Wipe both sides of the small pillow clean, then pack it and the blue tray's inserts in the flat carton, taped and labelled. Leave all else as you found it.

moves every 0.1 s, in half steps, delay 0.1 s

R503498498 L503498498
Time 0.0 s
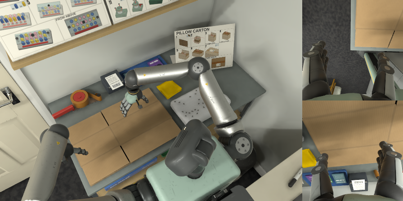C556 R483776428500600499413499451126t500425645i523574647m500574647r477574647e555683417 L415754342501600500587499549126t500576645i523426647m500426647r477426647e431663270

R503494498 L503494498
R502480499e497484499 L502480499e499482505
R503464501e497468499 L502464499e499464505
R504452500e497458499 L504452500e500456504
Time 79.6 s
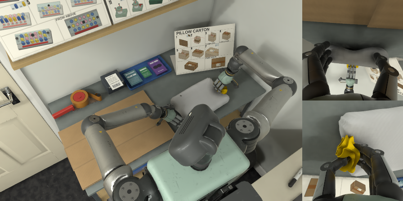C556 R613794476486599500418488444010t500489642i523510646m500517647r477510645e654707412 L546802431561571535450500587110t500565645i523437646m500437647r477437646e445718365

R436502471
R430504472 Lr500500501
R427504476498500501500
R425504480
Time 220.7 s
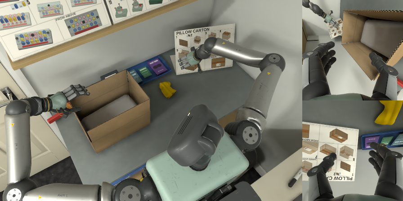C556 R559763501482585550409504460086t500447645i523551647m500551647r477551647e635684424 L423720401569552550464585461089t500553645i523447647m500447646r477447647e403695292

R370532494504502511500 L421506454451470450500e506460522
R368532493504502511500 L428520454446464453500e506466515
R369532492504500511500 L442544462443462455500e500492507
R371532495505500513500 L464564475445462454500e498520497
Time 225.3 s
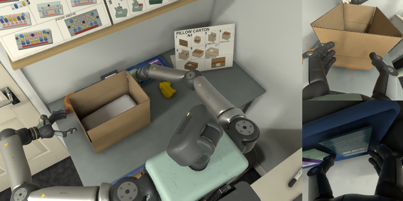C556 R475804508465574557408487462086t500447645i523551647m500551647r477551647e557716428 L404755391574537556561499421090t500554645i523447647m500447646r477447647e403708292

R503504498
R502504496
R502496496i500501500
hold
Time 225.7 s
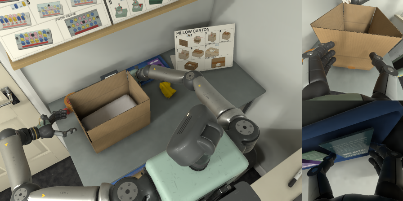C556 R475805508465574557408487462086t500447645i523550647m500551647r477551647e557717428 L404755391574537556561499421090t500554645i523447647m500447646r477447647e403708292

hold
hold
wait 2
R504496500
R504494500t500502500i500499500m500499500r500498500
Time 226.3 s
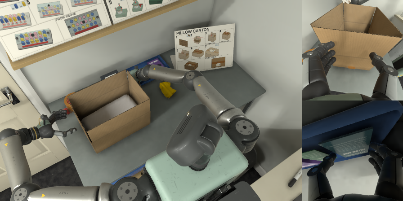C556 R475804508465574557408487462086t500447645i523551647m500551647r477551647e557717428 L404755391574537556561499421090t500554645i523447647m500447646r477447647e403708292

R504494500499502503500t500505500i500495500m500495500r500495500
R503496498498504504500
R503498498498504504500i500495500m500495500r500495500
Ri500496500m500496500r500496500
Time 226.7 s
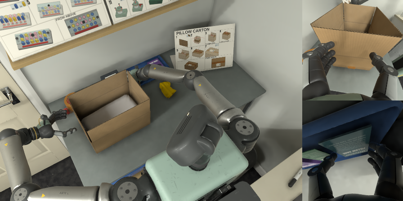C556 R475804508465574557408485463079t500450645i523548647m500548647r477548647e557716428 L404755391574537556561499421090t500554645i523447647m500447646r477447647e403708292

Rt500502500
Rt500507500i500496500m500496500r500496500
Rt500517499i500491500m500492500r500492500
Rt500522497i500488499m500490499r500490499
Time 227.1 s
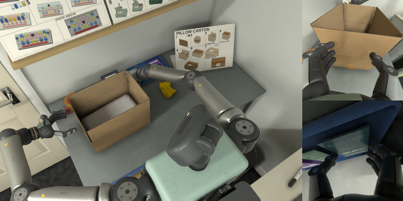C556 R475804508465574557408484464072t500453645i523546647m500543647r477543647e557717428 L404755391574537556561499421090t500554645i523447647m500447646r477447647e403708292

Rt500515499i500490500m500494500r500494500
Rt500512498i500487499m500492499r500492499
Rt500508499i500488499m500496500r500496500
R501502497501496497500t500503500i500492500m500501500r500501500
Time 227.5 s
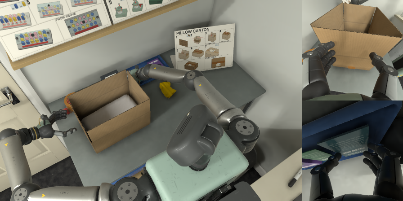C556 R475804508465574557408484464054t500462645i523545647m500534646r477534646e557716428 L404755391574537556561499421090t500554645i523447647m500447646r477447647e403708292

R501504497502494496500t500493500i500500501m500512501r500512501
R502502499502494496500t500487500i500506500m500518500r500518500
R503502498t500486500i500507500r500515500
Rm500509500
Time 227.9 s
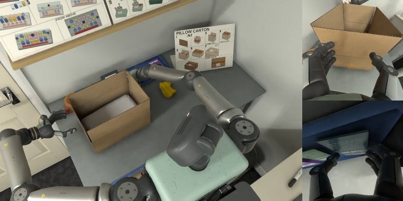C556 R475804508465574557409487461073t500455645i523547647m500545647r477545647e557717428 L404755391574537556561499421090t500554645i523447647m500447646r477447647e403708292

Rt500495500m500504500r500504500
R503498498i500501500
R503502498
R503506498
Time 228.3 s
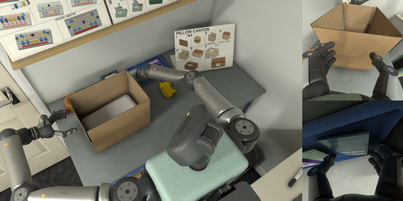C556 R475805508465574557409487461085t500448645i523551647m500551647r477551647e557717428 L404755391574537556561499421090t500554645i523447647m500447646r477447647e403708292

R503504498
hold
hold
R501500497501502502500
Rt500503500i500499500m500498500r500498500
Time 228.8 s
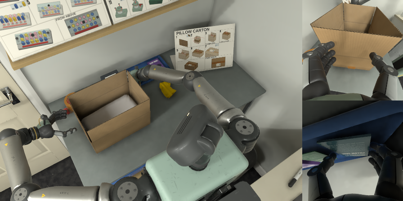C556 R475805508465574557409487461085t500448645i523551647m500551647r477551647e557718428 L404755391574537556561499421090t500554645i523447647m500447646r477447647e403708292

R502498496499504503500t500506500i500496500m500495500r500495500
R503498498498504504500
Rt500504500i500496500m500495500r500495500
R503498498500502500500i500496500m500499500r500496500
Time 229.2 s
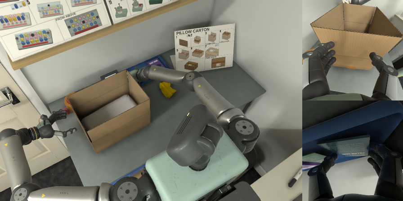C556 R475805508465574557408485463079t500451645i523548647m500548647r477547647e557718428 L404755391574537556561499421090t500554645i523447647m500447646r477447647e403708292

hold
Rt500502500
Rt500503500i500498500m500497500r500498500
Rt500513500i500493500m500492500r500493500
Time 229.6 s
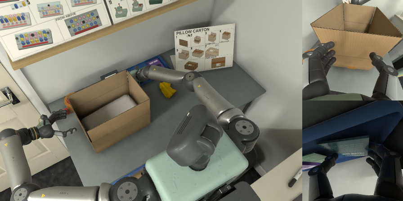C556 R475805508465574557408485464077t500452645i523545647m500547647r477544647e556718428 L404755391574537556561499421090t500554645i523447647m500447646r477447647e403708292

Rt500521497i500489499m500488499r500489499
Rt500516498i500491499m500490499r500492499
Rt500512498i500491499m500488499r500492499
R504498500502496499500t500506499i500497500m500493500r500501500
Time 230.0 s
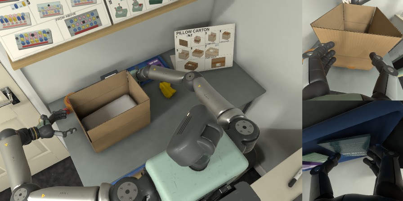C556 R475805508465574557408485464067t500460645i523540646m500545646r477535646e557718428 L404755391574537556561499421090t500554645i523447647m500447646r477447647e403708292

R504498500502494496500t500495500i500505500m500501500r500511501
R504498500t500488500i500511500m500507500r500518501
R504498500t500486500i500512500m500508500
Ri500512500r500509500
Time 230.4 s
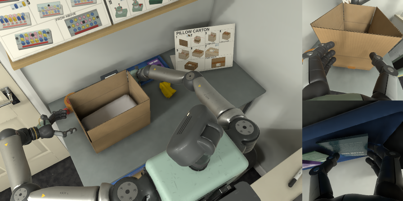C556 R475805508465574557409487461079t500452645i523548647m500549646r477548647e557718428 L404755391574537556561499421090t500554645i523447647m500447646r477447647e403708292

Rt500494500i500505500
R503492498t500498500i500501500r500502500
R503488498
R503486498
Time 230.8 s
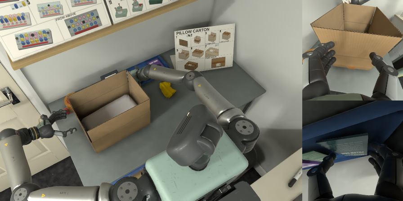C556 R475805508465574557409487461087t500447645i523553647m500552646r477551647e557717428 L404755391574537556561499421090t500554645i523447647m500447646r477447647e403708292

R503484498
R503482498
R503482498
R504486500
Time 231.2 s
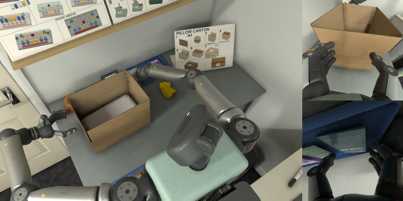C556 R475802508465574557409487461087t500447645i523552647m500552646r477551647e558715429 L404755391574537556561499421090t500554645i523447647m500447646r477447647e403708292

R504488500
hold
hold
hold
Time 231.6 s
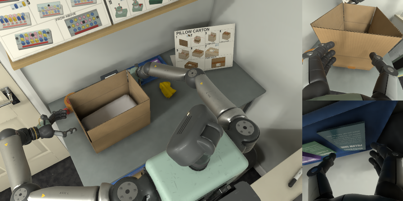C556 R475800508465574557409487461087t500447645i523552647m500552646r477551647e559714429 L404755391574537556561499421090t500554645i523447647m500447646r477447647e403708292

R505498497500498500500t500504500i500497500m500495501r500497500
R510496497t500506500i500493500m500494501r500496500
R513494499500498500500i500495500m500494500r500496500
R513494499500496500500t500503500i500495500m500495500r500495500
R515496498502496499500i500495500m500495500r500495500
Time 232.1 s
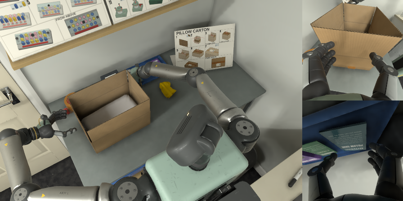C556 R476799508464574557409487460077t500451645i523547647m500546647r477548647e561713430 L404755391574537556561499421090t500554645i523447647m500447646r477447647e403708292

R515496498502496499500t500501500m500497500r500495500
R512498500t500502500
R510500501500498500500t500504500
R508506498t500501500m500499500
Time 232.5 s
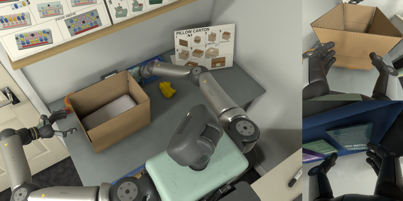C556 R478799508463574556410488458073t500452645i523543647m500543647r477543647e564712431 L404755391574537556561499421090t500554645i523447647m500447646r477447647e403708292

R505510497t500506500i500496500m500496500r500496500
R503514498t500501500i500499500m500499500r500499500
R501512497t500504500i500498500m500498500r500498500
R501510497t500501500i500501500m500502500r500501500
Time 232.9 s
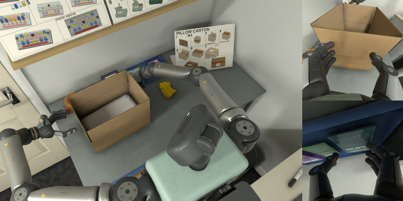C556 R479802508463574556410488457067t500456645i523541647m500541647r477541647e564714431 L404755391574537556561499421090t500554645i523447647m500447646r477447647e403708292

R503506498t500501500
Rt500499500
Ri500501500r500501500
hold
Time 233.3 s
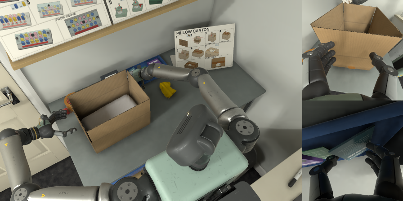C556 R479803508463574556411488457068t500456645i523542647m500542647r477542647e563715431 L404755391574537556561499421090t500554645i523447647m500447646r477447647e403708292

hold
hold
R503498501t500501500m500499500r500499500
R500498500498500501500t500506500i500497500m500497500r500497500
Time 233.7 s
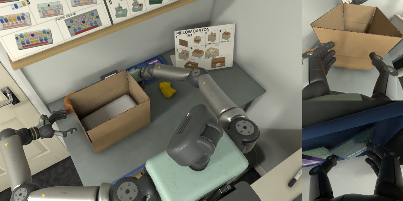C556 R479803508463574556410488457069t500456645i523542647m500543647r477542647e563715431 L404755391574537556561499421090t500554645i523447647m500447646r477447647e403708292

R499498498t500514499i500493500m500493500r500493500
R499498498499500503500t500516498i500491499m500491499r500492499
R500498496t500523495i500486498m500487498r500487498
R500498496500500500500r500489498
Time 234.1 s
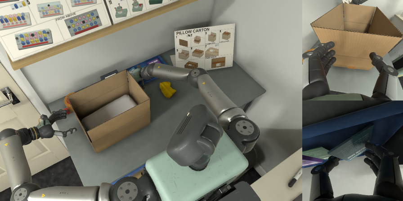C556 R478803508462574555411487457054t500465644i523539647m500537646r477537647e563715431 L404755391574537556561499421090t500554645i523447647m500447646r477447647e403708292

R500498496501500497500t500507499i500492500m500496500r500495500
R499498498t500498501i500497501m500501501r500501501
R499500498503500498500t500493502i500499501r500503501
R498498497t500492503m500501501r500501501
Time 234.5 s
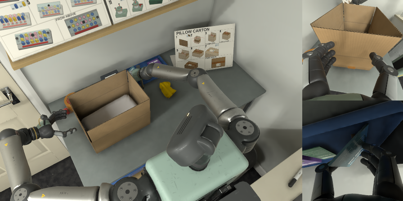C556 R477803507463574555411487457033t500478642i523531646m500529646r477528646e562715430 L404755391574537556561499421090t500554645i523447647m500447646r477447647e403708292

R497498495502498499500t500493502i500498500m500499500
R498496497501498497500t500497502i500501501m500499501
R498496497i500500501m500500501
R498496497502498499500t500506499i500497500m500498500r500497500
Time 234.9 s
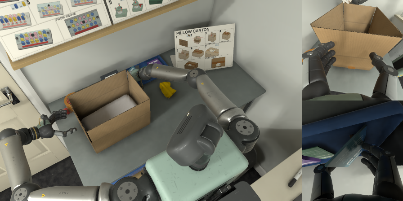C556 R476803507463574556411489456041t500471644i523531646m500530646r477530647e560715430 L404755391574537556561499421090t500554645i523447647m500447646r477447647e403708292

R500496496t500515496i500491498m500493498r500492498
R498496497t500523492i500487497m500488497r500488497
R498496497500498500500t500522492i500487497m500488497r500488497
R498498497t500518493i500488497m500489498r500489498
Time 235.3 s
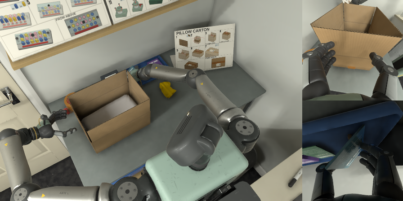C556 R475803507463574556411490455025t500482642i523525646m500524645r477523645e560715429 L404755391574537556561499421090t500554645i523447647m500447646r477447647e403708292

R498496497502498499500t500510497m500492499r500492499
R500498496502496499500t500504501i500495500r500495500
R500498496t500500502m500497500
R498498497499498498500t500499502m500498500r500497500
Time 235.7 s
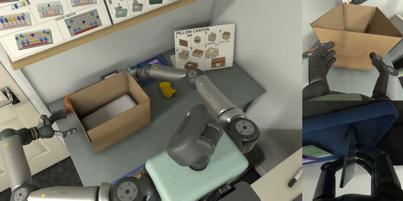C556 R474802506462574556412491453003t500495638i523516644m500515644r477515644e559715429 L404755391574537556561499421090t500554645i523447647m500447646r477447647e403708292

R498498497499496498500t500500501i500498500
R498498497t500503500m500498501
R498498497502496499500t500504499m500497500
R498498497501496497500t500507497i500497500m500496500r500498500
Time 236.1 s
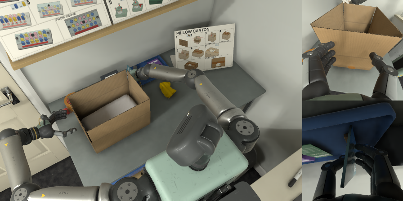C556 R473802506462574555413491451003t500493640i523514644m500514644r477513644e558715429 L404755391574537556561499421090t500554645i523447647m500447646r477447647e403708292

R498498497501496497500t500510495i500495499m500494498r500495499
R498498497501496497500t500511494i500494499m500493498r500494499
R498498497501494497500t500512493i500494498m500493497r500493498
R498498497501492495500t500514492i500491497m500490496r500490497
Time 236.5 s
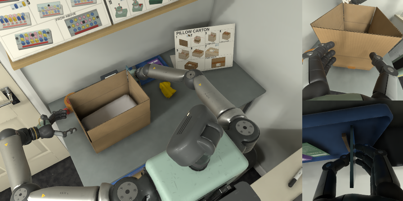C556 R472802505461575554415493448000t500496640i523513645m500513645r477513645e557715428 L404755391574537556561499421090t500554645i523447647m500447646r477447647e403708292

R497496495501492495500r500489497
R497496495501492495500t500512494
R500498496501494495500t500513493i500491497m500490497
hold
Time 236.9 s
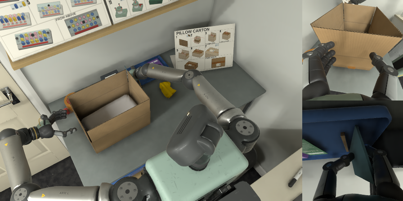C556 R470802505461576552418497443000t500497639i523513645m500512645r477512645e555715427 L404755391574537556561499421090t500554645i523447647m500447646r477447647e403708292

R503498498i500490497
hold
hold
R503492498
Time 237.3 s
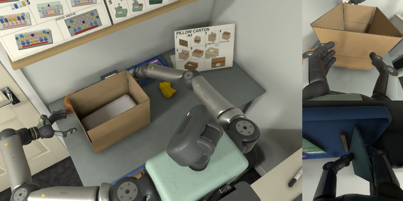C556 R470802505462576552418499442000t500497640i523512646m500512646r477511646e554714427 L404755391574537556561499421090t500554645i523447647m500447646r477447647e403708292

R503486498t500515492m500490496r500489496e491490496
R505472497
R506456494
R512434486497500502500
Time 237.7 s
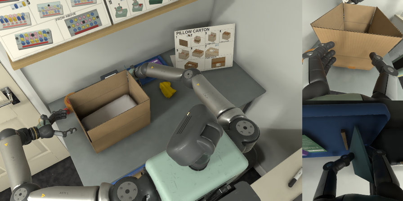C556 R470799504462576552418499442000t500497640i523512646m500512646r477511646e555711428 L404755391574537556561499421090t500554645i523447647m500447646r477447647e403708292

R521416476493500504500
R529398466491502505500
R533388457489502504500e559422514
R535380453489500504500e558418507
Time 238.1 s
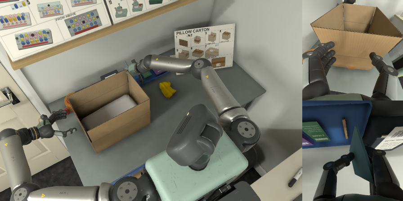C556 R473782500460577550418494443000t500497640i523513646m500512646r477512646e566698433 L404755391574537556561499421090t500554645i523447647m500447646r477447647e403708292

R534382452489500504500
R531382451489502504500
R528386449489502504500
R514394441489502504500e525444487
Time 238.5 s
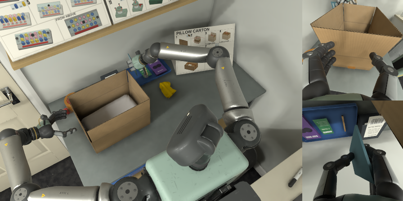C556 R480757489457579544418487444000t500497640i523513646m500512646r477512646e580682434 L404755391574537556561499421090t500554645i523447647m500447646r477447647e403708292

R495408429488502503500e501450483
R473420416489502502500e477456481
R455434406489502502500e460462480
R445448400491502501500e444466477
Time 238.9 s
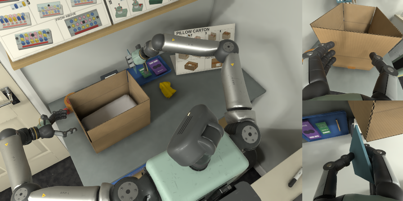C556 R479736474456581538418480447000t500497640i523513646m500512646r477512646e583671430 L404755391574537556561499421090t500554645i523447647m500447646r477447647e403709292

R441460398490502499500e435472473
R437474395487500498500e428480473
R435488395486496497500e424488471
R434502397486494497500
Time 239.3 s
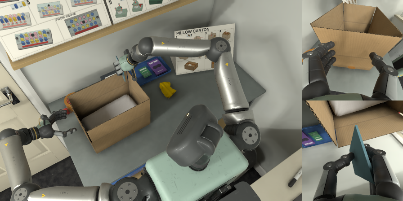C556 R463727449456585531417476449000t500497640i523513646m500512646r477512646e567663423 L404755391574537556561499421090t500554645i523447647m500447646r477447647e403708292

R435514403487494498500
R443536420485494502500
R453562437482496506500
R463588457483496510500
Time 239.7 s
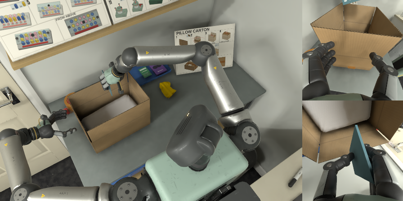C556 R449733429456588520419471449000t500497640i523513646m500512646r477512646e554669420 L404755391574537556561499421090t500554645i523447647m500447646r477447647e403708292

R469608472483496515500e490580527
R473618479482496517500e499588529
R476616484482496517500e501592525
R483604487484496516500e505588520
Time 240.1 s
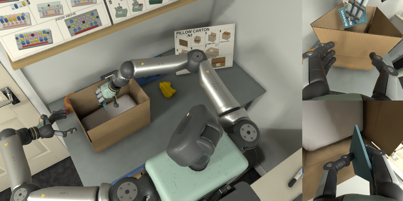C556 R442754423448585508423458451000t500497640i523513646m500512646r477512646e553682425 L404755391574537556561499421090t500554645i523447647m500447646r477447647e403708292

R490592492488498514500
R498578497488498512500
R503558501492498510500
R504540502495500508500
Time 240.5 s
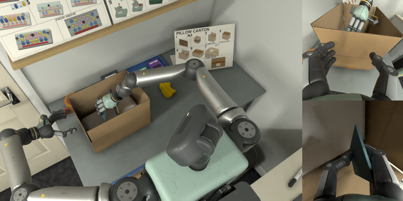C556 R439775421440580499429446455000t500497640i523513646m500512646r477512646e555699428 L404755391574537556561499421090t500554645i523447647m500447646r477447647e403708292

R504524500t500515491m500491497r500488495
R503510498499500503500
hold
hold
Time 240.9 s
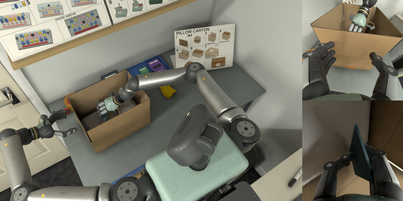C556 R439781421437578497431443456000t500497640i523513646m500512646r477512646e557705429 L404755391574537556561499421090t500554645i523447647m500447646r477447647e403708292

R503500501
Rt500512493i500492497m500493497r500491496
Rt500504498i500497499m500498499r500497499
Rt500499500i500501500m500501500r500501500
hold
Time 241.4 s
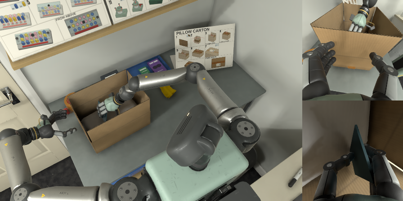C556 R439781421437578497431442456000t500497640i523513646m500513646r477512646e557705429 L404755391574537556561499421090t500554645i523447647m500447646r477447647e403708292

Rt500499500i500501500
Rt500499500m500501500r500501500
Rt500497500i500503500m500503500r500503500
Rt500489502i500506500m500507500r500507500
